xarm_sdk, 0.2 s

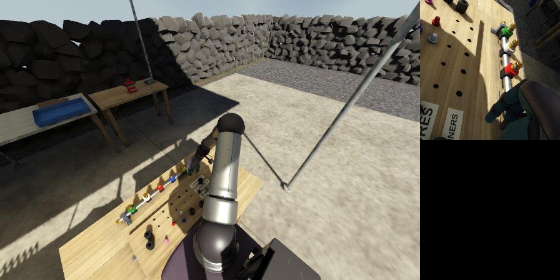R 452 -222 91, 0 0 -100, 32 95 0, 16, tips 15 25 124, 15 68 125, 6 44 74, -10 40 66, -21 39 60. Base. Camera 0 91 886, 51 -53 -68, -72 -69 0
arm.set_servo_cartesian([451.6, -222.5, 90.6, 179.9, 0.0, 161.4])
arm.set_gripper_position(142)
arm.move_thumb(15.3, 25.0, 123.9)
arm.move_index(15.4, 68.2, 125.1)
arm.move_middle(6.2, 43.8, 73.9)
arm.move_ring(-9.6, 40.2, 65.9)
arm.move_little(-21.2, 38.9, 59.6)
base.move(0.0, 0.0, 0.0)

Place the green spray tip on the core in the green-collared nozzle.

arm.set_servo_cartesian([422.0, -224.7, 84.8, 179.9, -0.1, 156.9])
arm.set_gripper_position(113)
arm.move_thumb(15.3, 28.0, 123.9)
arm.move_index(15.4, 64.2, 125.1)
arm.move_middle(6.2, 43.6, 74.6)
arm.move_ring(-9.7, 40.2, 64.9)
arm.move_little(-21.1, 38.6, 59.1)
base.move(-0.2, 0.2, 0.0)
